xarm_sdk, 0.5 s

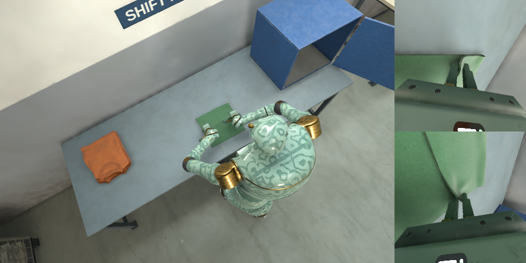R 500 -108 29, 64 -24 -73, 75 0 66, 11. L 513 140 28, 66 0 -75, 75 1 66, 13. Base. Camera -120 364 1547, 39 -10 -92, -48 -87 -11
right.set_servo_cartesian([499.8, -107.5, 29.0, 138.1, 10.1, 80.7])
right.set_gripper_position(84)
left.set_servo_cartesian([512.9, 139.9, 27.8, 138.7, 0.4, 90.8])
left.set_gripper_position(101)
base.move(0.0, 0.0, 0.0)

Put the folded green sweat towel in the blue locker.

right.set_servo_cartesian([483.5, -108.0, 32.6, 138.1, 10.2, 80.6])
right.set_gripper_position(176)
left.set_servo_cartesian([496.8, 140.3, 31.4, 138.8, 0.4, 90.8])
left.set_gripper_position(178)
base.move(0.0, 0.1, 0.0)
